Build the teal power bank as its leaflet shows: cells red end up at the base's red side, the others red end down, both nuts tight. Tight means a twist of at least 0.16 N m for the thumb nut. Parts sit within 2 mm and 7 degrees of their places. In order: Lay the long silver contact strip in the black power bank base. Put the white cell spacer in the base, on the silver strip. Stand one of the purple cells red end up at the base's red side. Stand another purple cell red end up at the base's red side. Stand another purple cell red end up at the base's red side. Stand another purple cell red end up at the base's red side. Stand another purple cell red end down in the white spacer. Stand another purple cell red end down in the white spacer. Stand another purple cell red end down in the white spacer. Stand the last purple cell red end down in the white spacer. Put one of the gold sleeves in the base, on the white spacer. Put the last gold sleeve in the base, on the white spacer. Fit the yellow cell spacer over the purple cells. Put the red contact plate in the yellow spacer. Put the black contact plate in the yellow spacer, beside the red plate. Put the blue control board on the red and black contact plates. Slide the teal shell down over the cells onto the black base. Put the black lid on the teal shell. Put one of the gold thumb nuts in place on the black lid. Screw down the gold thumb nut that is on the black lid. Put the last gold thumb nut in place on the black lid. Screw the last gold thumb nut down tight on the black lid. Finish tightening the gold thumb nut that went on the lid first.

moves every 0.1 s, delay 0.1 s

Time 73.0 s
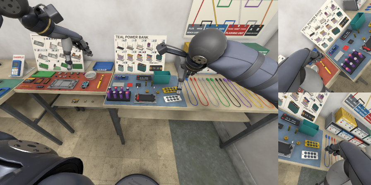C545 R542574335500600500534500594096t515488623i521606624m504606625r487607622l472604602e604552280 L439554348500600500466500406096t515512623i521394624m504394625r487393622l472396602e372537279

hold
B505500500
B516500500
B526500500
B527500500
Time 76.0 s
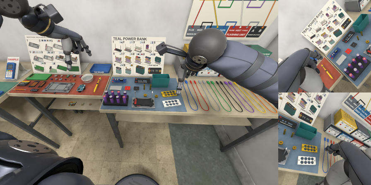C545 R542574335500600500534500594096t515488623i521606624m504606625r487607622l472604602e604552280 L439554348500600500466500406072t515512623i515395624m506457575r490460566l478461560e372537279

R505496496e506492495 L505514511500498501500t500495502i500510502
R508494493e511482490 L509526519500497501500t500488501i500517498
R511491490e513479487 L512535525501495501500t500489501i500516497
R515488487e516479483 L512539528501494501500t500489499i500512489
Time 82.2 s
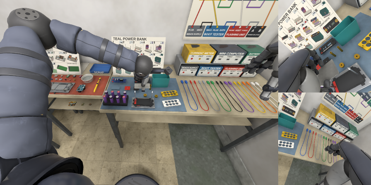C545 R578546305500600500534500594096t515488623i521606624m504606625r487607622l472604602e629532239 L506601358495600500496500400022t517479607i517428608m506457568r490459560l479460554e431522326

L503508497500500499500e500511504
Le499501500
hold
L500500500
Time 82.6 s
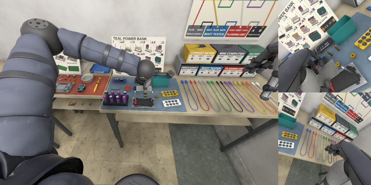C545 R578546305500600500534500594096t515488623i521606624m504606625r487607622l472604602e630532239 L507603356496600500496500400022t517479607i517428608m506456568r490459560l479460554e432528329

hold
hold
hold
R500499499
R500495499e500494500 L500495499e499496500
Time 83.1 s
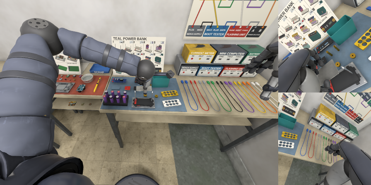C545 R578546305500600500534500594096t515488623i521606624m504606625r487607622l472604602e630532239 L507604356496600500496500400022t517479607i517428608m506456568r490459560l479460554e432528329

R500487500e500487500 L500487500e499488500
R499480500e500480500 L500479500e499481500
R499475500e499477501 L499474500e499477499
R500474500e499477501 L499474499e499476499
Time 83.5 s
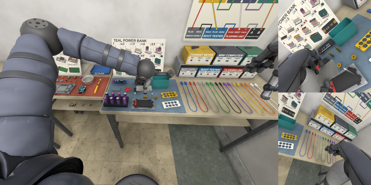C545 R578545305500600500534500594096t515488623i521606624m504606625r487607622l472604602e630531238 L507603356496600500496500400022t517479607i517428608m506456568r490459560l479460554e432528329

R500477500e500479500 L500478499e500478500
R500479500e500479500 L500479500e500479500
R500480500e500480500 L500479500e500479500
R500483500e501481499 L500482500e500481501
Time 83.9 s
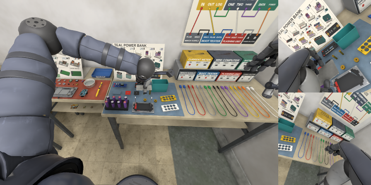C545 R578544305500600500534500594096t515488623i521606624m504606625r487607622l472604602e629531239 L507602356496600500496500400022t517479607i517428608m506456568r490459560l479460554e431527328

R499490499e502486498 L500490500e501487502
hold
hold
R501500501
